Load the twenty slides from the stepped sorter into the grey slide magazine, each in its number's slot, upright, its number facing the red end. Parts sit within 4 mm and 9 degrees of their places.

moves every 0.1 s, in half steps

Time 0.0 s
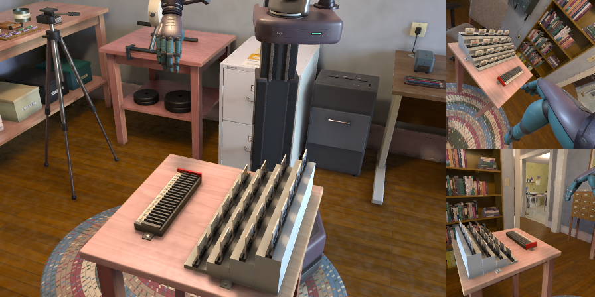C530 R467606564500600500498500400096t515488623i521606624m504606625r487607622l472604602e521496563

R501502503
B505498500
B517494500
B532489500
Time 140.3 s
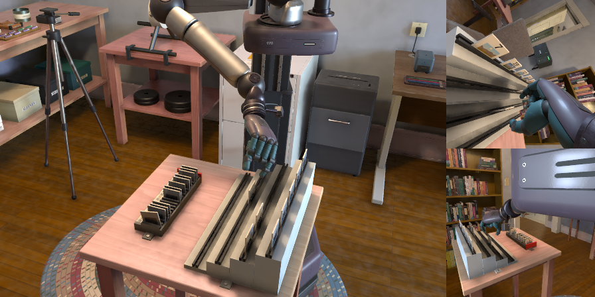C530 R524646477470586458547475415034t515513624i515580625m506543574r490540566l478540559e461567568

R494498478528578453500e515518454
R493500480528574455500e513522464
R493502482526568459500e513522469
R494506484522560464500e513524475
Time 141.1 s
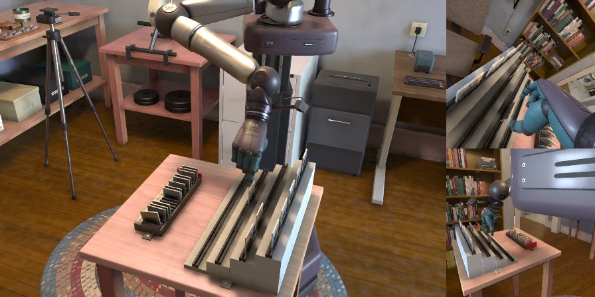C530 R522647473497600498471497404034t515513624i515580625m506543574r490540566l478540559e465575558

R499508497505512493500
R500508500
hold
hold
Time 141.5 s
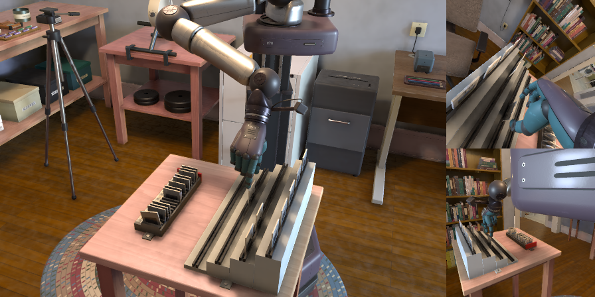C530 R522648472500600500466500406034t515513624i515580625m506543574r490540566l478540559e466576558

hold
R501512503498502499500
R501522503
R501534503500502500500
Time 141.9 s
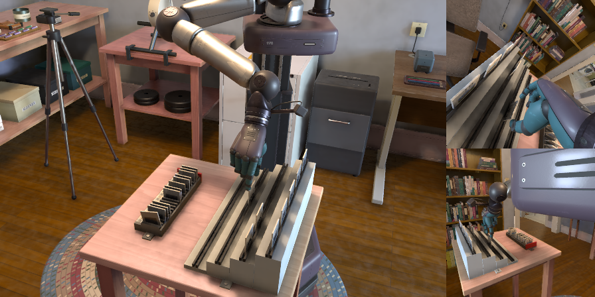C530 R522651472500600500465500406034t515513624i515580625m506543574r490540566l478540559e466577558

R499536502e506520501
R502534501
R501524503t500505500i500495500
R499514502
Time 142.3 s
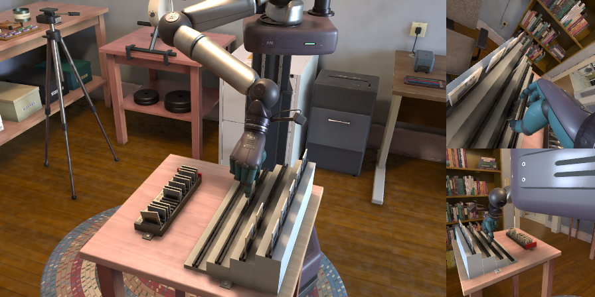C530 R522656472500600500465500406031t515515624i515578625m506543574r490540566l478540559e467580558

R501504503t500505500i500495500
Rt500501500i500498500
Rt501506499i501494499m500500498r500501498l501500499
Ri501493499m500500497r500500497l501500497
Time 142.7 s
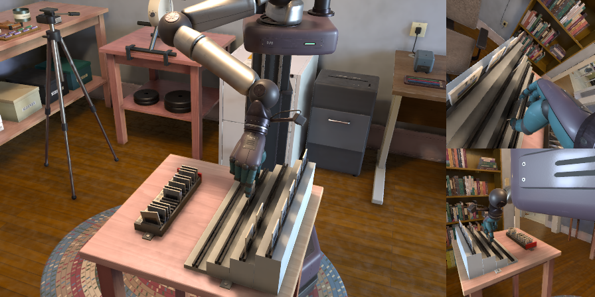C530 R522656472500600500465500406029t515516624i515577625m506543573r490540565l479540559e467580558

Rt501507499i501493499m500500497
Rm500500497r500500497
Rm500500497r500500497l500500498
R499492502m500500497l500500498
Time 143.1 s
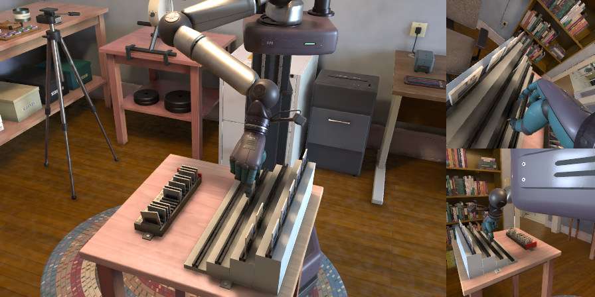C530 R522656472500600500465500406029t515516624i515577625m506544569r491540561l479540556e467580558

R495482502500506500500m500500497r500500497l500500498
R476472501500520500500
R454470502500540500500m500501498r499501498l500501498e496500509
R423478502500562500500e500514511
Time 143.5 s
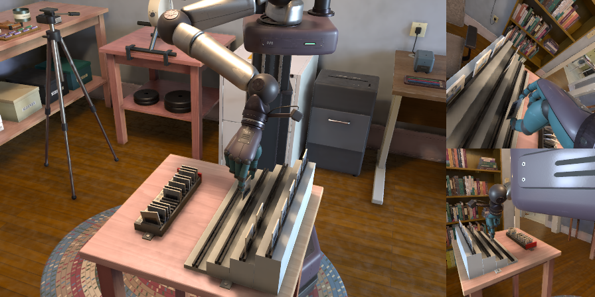C530 R517651472500600500451500413029t515516624i515577625m506544566r490540559l479540553e467579558

R401488503500582500500e506526507
R382496502500598500500m500500499r500502499e508528501
R373498502499606502500e515530491
R370500504499608502500e518528484
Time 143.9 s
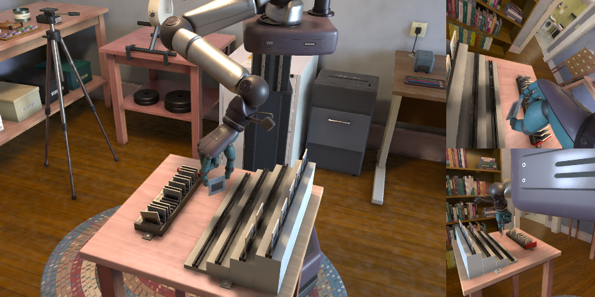C530 R496650472501600500412500453029t515516624i515577625m506544565r490542558l478541553e468584559

R375502503501606503500e519524476
R383502505502598501500e516506468
R394502503502588501500e510484461
R412504502499574502500e509482463
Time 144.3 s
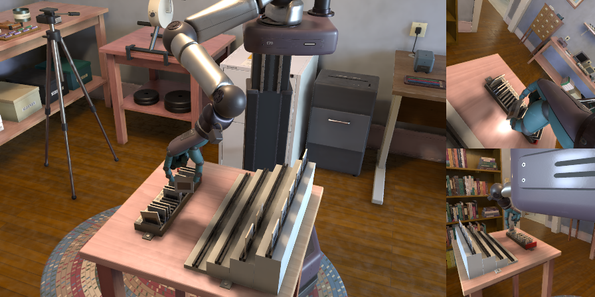C530 R476650473501600500400501509029t515516624i515577625m506544565r490542558l478541553e471586555

R429508503499560502500e511492470
R451524503500542500500
R469536502500526500500e510502481
R484542502500514500500e509502484
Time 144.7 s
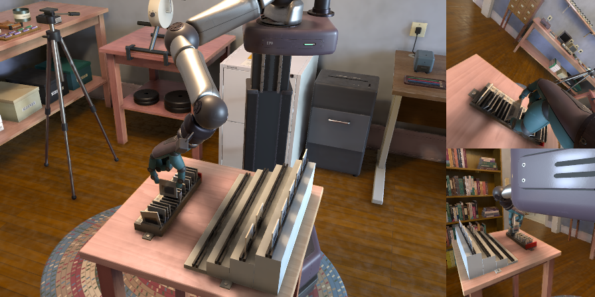C530 R468655473501600500406501533029t515516624i515577625m506544565r490542558l478541553e473586550

R495536502e504492486
R501522503e501494492
hold
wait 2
Rt500508499i500492499
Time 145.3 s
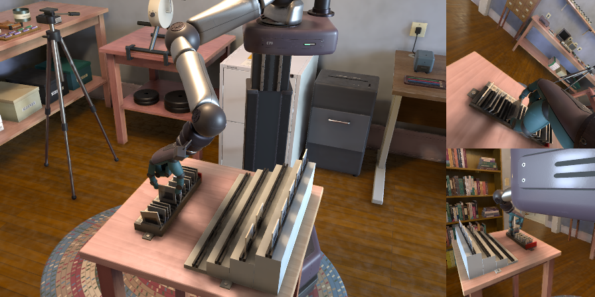C530 R467658473501600500406501535029t515516624i515577625m506544565r490542558l478541553e473586549

R502504501t500511499i501489499m500500499r500500499l500501499
R501506503m500500498
R501510503l500501499
R501512503i501489498r500501499
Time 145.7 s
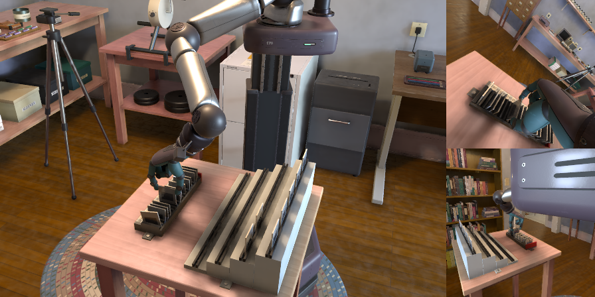C530 R467659473501600500406501535029t515517624i515576626m506544564r490542557l478542552e473586549

R502514501t501511498m500501499e501492494
R502514501e499490491
R500514500e499488491
R501514503e501492494
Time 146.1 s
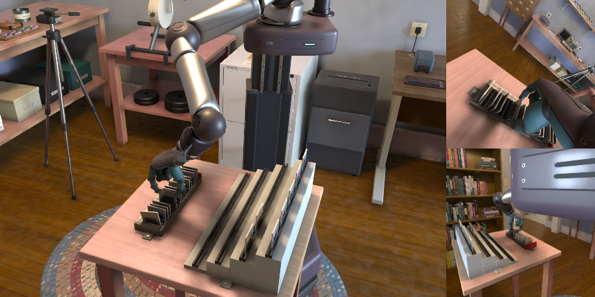C530 R467662473501600500406501535029t515517624i515576625m506545563r490543556l478542551e474585548

R501514503e501494494
R502514501
R502516501
R502514501
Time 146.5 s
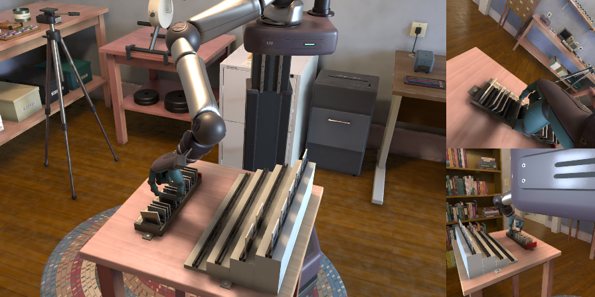C530 R467664473501600500406501535029t515517624i515576625m506545563r490543556l478542551e474585547

R501512503
hold
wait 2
Rt501507499i501494499
R502498501t500501500i500499500
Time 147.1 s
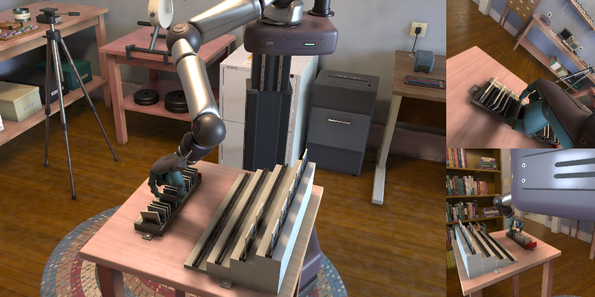C530 R467665473500600500406501535030t515516624i515576625m506545563r490543556l478542551e474585547

R502488501t500498500i500502500
R504474500499498502500t500497500i500503500
R519454491499486502500
R537438479500470500500
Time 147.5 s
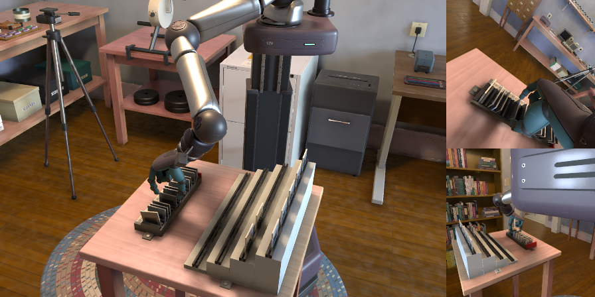C530 R468661472500600500406500533034t515514624i515579625m506545563r490543556l478542551e473583547

R563424464500450500500i500501500m500499505r500498503l500498503e488452493
R586416452500432500500m500498507r500499503l500499503e490446487
R606418441500418500500m500498507r500498507l501498505e495444481
R620426433500408500500m500500506l500500503e500442474
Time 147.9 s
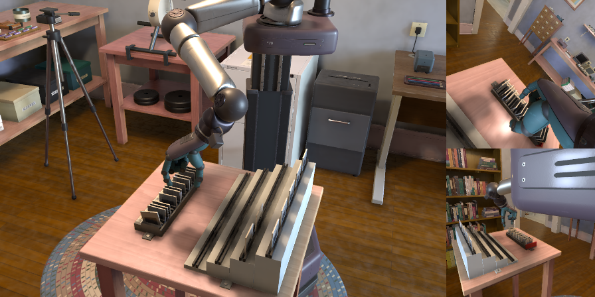C530 R481647464500600500400500497034t515513624i515580625m506543569r490541560l478540555e472575545

R626446430500402500500m500500504r500500503l500500503e505450472
R626466430500402500500m500500503r500500502l500500502e511462470
R620484432500404500500r500500502e515476469
R612494435498410499500e517484470
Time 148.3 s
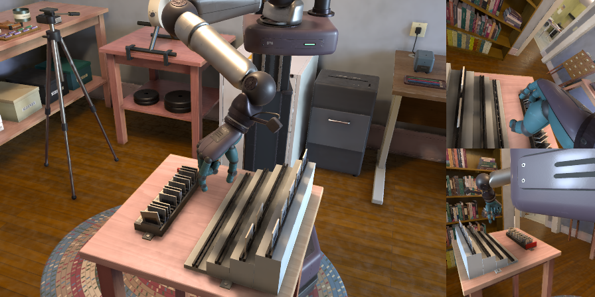C530 R502640452500600501418500443034t515513624i515580625m506543574r490541565l478540558e473568540

R603498442498420499500l501500501e519490471
R591500450498430499500
R574502460498442499500
R557502468498454499500r500499501l500499501
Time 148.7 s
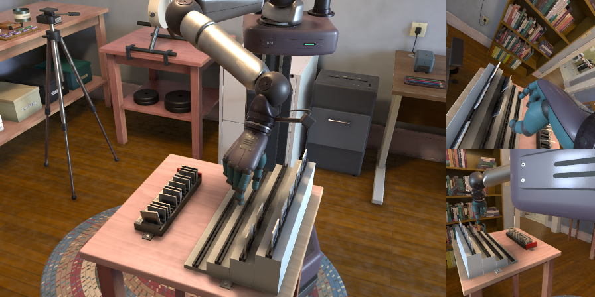C530 R519639442499600500451500413034t515513624i515580625m506543574r490541565l479540559e477566535

R537506479498468499500
R523508486498480499500
R511510494
R505510498
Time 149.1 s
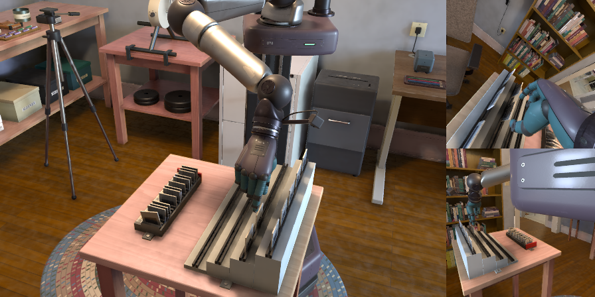C530 R524640439499600500465499406034t515513624i515580625m506543574r490540566l479539560e478565533

hold
hold
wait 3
R498502504
hold
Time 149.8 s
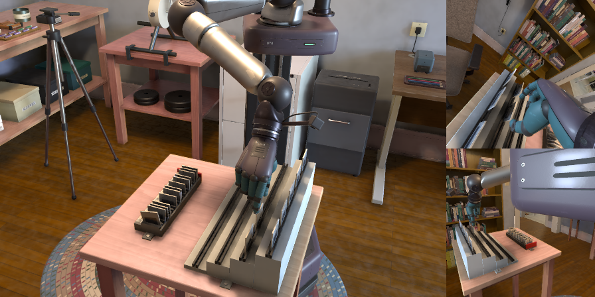C530 R524641439500600499465499406034t515513624i515580625m506543574r490540566l479539560e478566533

hold
hold
R501510503e498508504
R500520504e502514501
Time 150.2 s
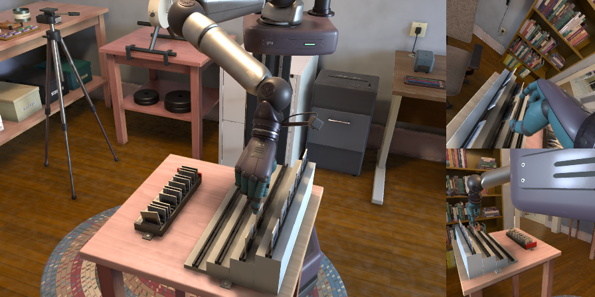C530 R524642439500600499465499406034t515513624i515580625m506543574r490540566l479539560e478566533

R498532504e501516503
R499536502e504518500
R499532502500498500500e505516498
R501524503t500505500i499495500
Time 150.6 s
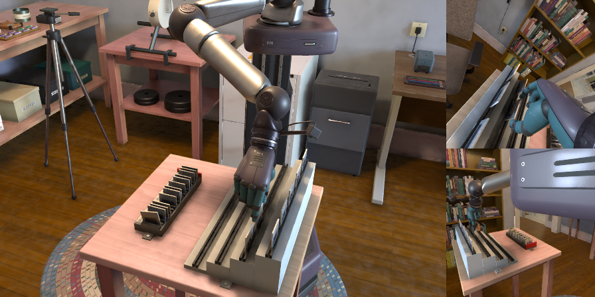C530 R524648439500600500466500406034t515513624i515580625m506543574r490540566l479539560e479570533

hold
R501504503500500500500t500505500i500495500
Rt501502500i501498500
Rt501506500i501494500m500500498r500500498l500501498
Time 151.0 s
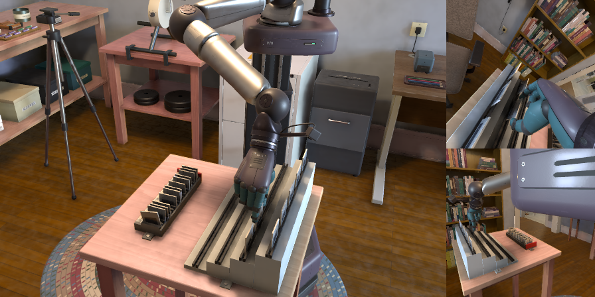C530 R524648439500600500466500406030t515516624i515577625m506543574r490540566l479539560e479571533

R499492502i501494499m500500497r500500497l501500497
R497484503500504500500t500507499i501493499m500500497r500500497l501500497
R479476513500518500500t500507499i501492499m500500497r500500497l501501497
R457474525500534500500i500493499m500500497r500500497l500500498e484490517
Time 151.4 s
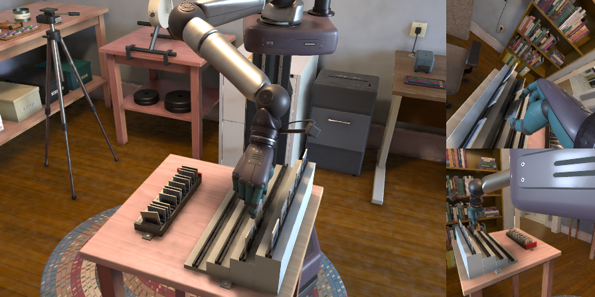C530 R522646440500600500460500408029t515516624i515576625m506543570r490540562l479540556e478569534

R426480540500558500500m500500497r500500497l500500498e481500524
R401488554500576500500m500500497l500500498e479504530
R381496565500594500500e481508529
R369500573500602500500m500501498r500501498l500501499e480510533
